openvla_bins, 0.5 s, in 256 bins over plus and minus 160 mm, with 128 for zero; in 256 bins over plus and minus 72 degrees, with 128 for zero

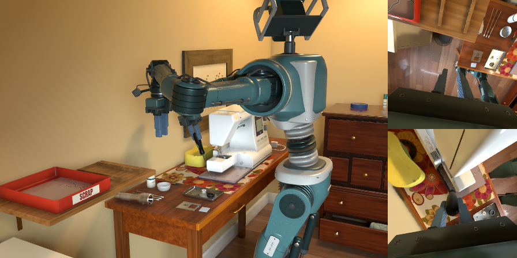R 14 39 1865, 34 91 22, 69 -8 -72, 25. L -107 12 1318, 1 98 22, 48 -20 85, 24. Base. Camera 1382, -2 -98 -21

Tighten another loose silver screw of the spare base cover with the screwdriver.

126 128 129 92 31 105 1 128 128 128 128 128 128 57 128 128 128
